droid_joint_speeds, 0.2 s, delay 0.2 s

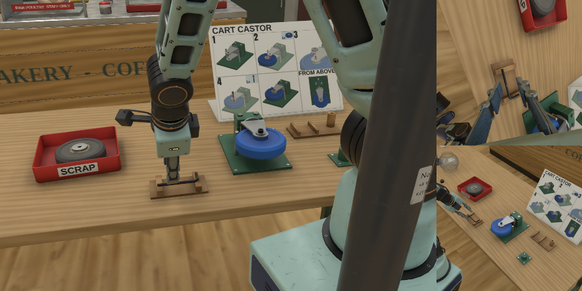R joints -78 23 -44 135 -42 11 1, 429 179 77, 50 -10 -86, 85 -16 51, 36. Torso joints 255. Base. Camera -267 366 509, 81 -35 -47, -40 -92 -1

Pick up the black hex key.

[0.06, 0.41, 0.06, -0.09, 0.13, -0.21, 0.18, 0.89, 0.000, 0.000, 0.000, 0.00]
